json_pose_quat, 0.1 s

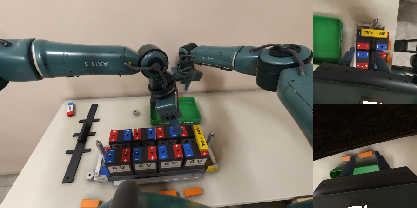R 665 -232 68, 24 -1 -97, -11 -99 -2, 57. L 378 -130 157, -9 -36 -93, -97 25 0, 58. Base. Head -10 42. Camera 112 -15 485, 73 -13 -67, -17 -98 0
{"right": {"position": [0.665, -0.232, 0.068], "rotation": [0.001, -0.991, 0.055, -0.119], "gripper": 0.057}, "left": {"position": [0.378, -0.130, 0.157], "rotation": [0.150, 0.601, -0.776, 0.116], "gripper": 0.058}, "base": [0.000, 0.000, 0.000], "head": [-0.175, 0.733]}

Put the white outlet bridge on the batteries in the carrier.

{"left": {"position": [0.414, -0.074, 0.146], "rotation": [0.126, 0.549, -0.822, 0.082], "gripper": 0.042}}
